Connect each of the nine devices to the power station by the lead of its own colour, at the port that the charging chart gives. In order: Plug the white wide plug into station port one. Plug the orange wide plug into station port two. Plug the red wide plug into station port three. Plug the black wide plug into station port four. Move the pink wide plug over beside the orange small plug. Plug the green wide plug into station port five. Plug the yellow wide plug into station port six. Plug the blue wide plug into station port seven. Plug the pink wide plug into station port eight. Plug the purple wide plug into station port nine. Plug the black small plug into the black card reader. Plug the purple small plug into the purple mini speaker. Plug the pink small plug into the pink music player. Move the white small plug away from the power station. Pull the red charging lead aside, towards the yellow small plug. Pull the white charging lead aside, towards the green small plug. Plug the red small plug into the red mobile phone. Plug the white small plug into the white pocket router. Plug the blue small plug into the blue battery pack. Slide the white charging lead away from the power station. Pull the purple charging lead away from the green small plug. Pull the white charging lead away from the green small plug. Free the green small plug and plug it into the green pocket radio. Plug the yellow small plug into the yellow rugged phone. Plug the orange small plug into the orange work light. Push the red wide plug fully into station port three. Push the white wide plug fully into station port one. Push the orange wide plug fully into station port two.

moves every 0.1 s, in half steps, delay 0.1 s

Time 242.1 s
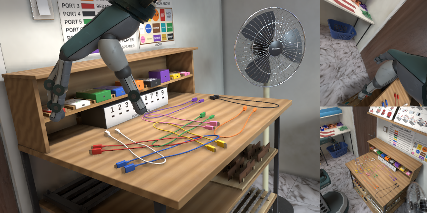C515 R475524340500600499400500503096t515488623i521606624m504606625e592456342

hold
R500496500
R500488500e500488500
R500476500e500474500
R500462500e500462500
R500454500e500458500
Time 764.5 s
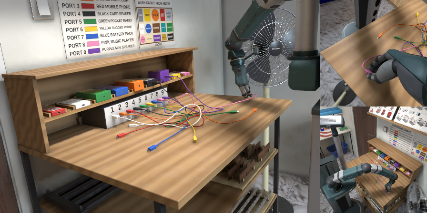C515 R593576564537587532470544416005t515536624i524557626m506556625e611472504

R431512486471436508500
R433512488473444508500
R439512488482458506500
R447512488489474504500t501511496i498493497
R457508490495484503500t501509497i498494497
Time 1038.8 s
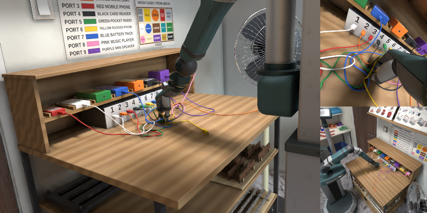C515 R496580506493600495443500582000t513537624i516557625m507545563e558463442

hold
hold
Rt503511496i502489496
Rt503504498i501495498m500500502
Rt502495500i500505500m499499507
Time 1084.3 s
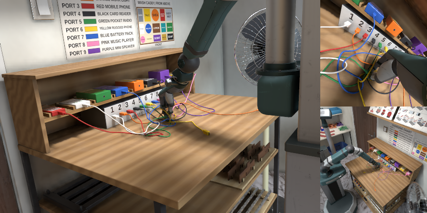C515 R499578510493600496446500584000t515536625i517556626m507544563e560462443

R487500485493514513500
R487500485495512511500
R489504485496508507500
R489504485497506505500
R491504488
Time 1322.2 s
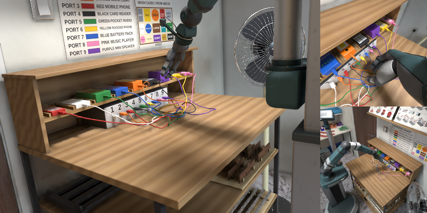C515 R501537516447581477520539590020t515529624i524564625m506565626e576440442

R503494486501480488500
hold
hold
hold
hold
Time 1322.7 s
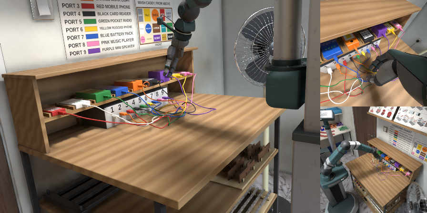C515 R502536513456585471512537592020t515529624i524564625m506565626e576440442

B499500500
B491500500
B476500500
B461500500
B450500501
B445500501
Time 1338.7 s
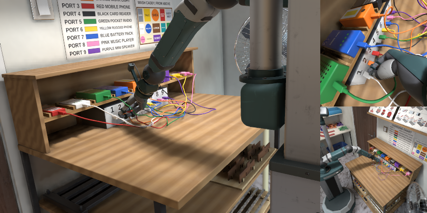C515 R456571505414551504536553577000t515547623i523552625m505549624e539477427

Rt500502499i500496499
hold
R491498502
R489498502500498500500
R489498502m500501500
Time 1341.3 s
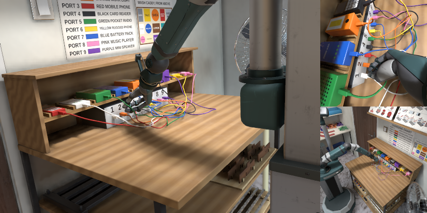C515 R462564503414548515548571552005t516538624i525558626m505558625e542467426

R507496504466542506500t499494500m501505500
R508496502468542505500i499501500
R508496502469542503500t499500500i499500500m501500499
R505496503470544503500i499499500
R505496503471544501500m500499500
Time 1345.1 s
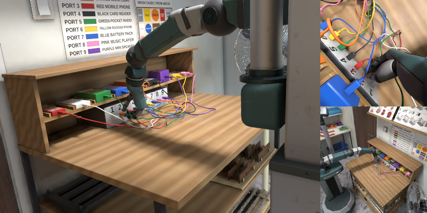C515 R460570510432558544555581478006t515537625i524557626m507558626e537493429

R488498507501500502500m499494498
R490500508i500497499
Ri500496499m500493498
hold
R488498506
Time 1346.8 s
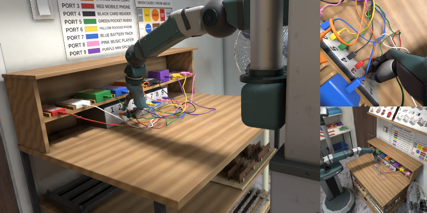C515 R460570510432559544555580477005t515537625i524557625m506557625e537494428

R498496501i499495498
R505494497
R512488491i500495499
R520480484i500499501m501498500
R525474481500500500500i501502502m501503502
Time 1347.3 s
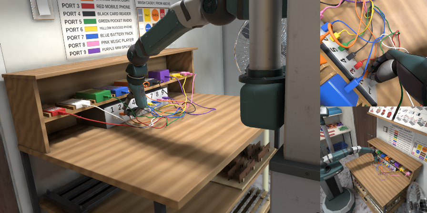C515 R462568508432557545554581478000t515537625i523552624m506551623e538483428

R522474485i500504501m500505502
R515478487
R508488494
R503496497m500501500
Rm500501500
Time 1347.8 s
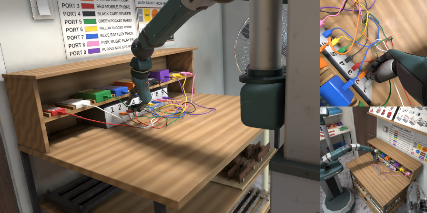C515 R465563505432557545554581478004t515537625i523556625m506556625e540474426

hold
R502496499
R507488496
R515474489500502500500t500494500i500506500m500506500
R523456479
R530444468500500500500
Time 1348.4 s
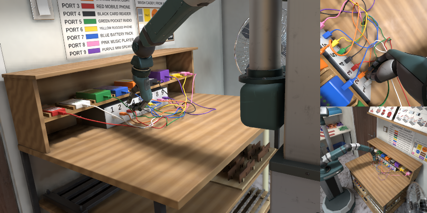C515 R468560504432557545554581478009t515535625i523559625m506559625e542466425

R532434460500496498500
R529432455502490499500t500495500i500505500m500505500
R515442454508470494500t500488500i500512500m500512500
R498454454512450491500
R484466455516434485500
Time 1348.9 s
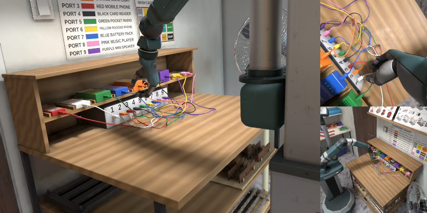C515 R474544493427557537558581490029t515525625i523569625m506569625e548448417

R476474455520428484500
R474478455522424485500
R474482455522422485500
R472484454522424485500
R472490452522424485500
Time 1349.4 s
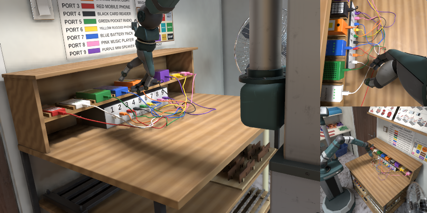C515 R467538480424565498557569544039t515520625i523574625m506574625e548443412

R472492452524424485500
R472492452524424485500
R470496452524424485500
R472502452524426485500
R477504460521440489500
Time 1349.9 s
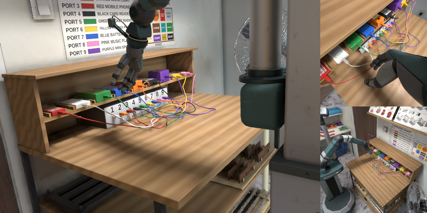C515 R461537467447578467519549585039t515520625i523574625m506574625e546442408

R484504470514456491500
R492502484507476496500
hold
R499500498
hold
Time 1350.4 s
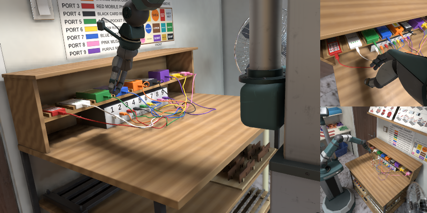C515 R459538461461584462497540592039t515520625i523574625m506574625e545442407

R500500500500500500500
hold
hold
hold
hold
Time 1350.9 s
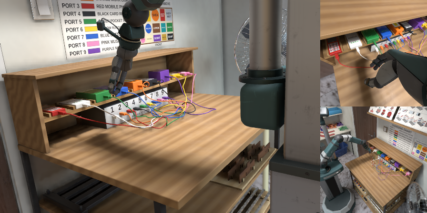C515 R459538461461584462498540592039t515520625i523574625m506574625e545442407

hold
hold
hold
hold
hold
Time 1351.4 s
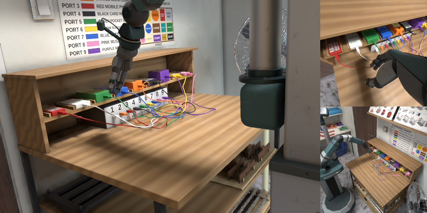C515 R459538461461584462498540592039t515520625i523574625m506574625e545442407

done
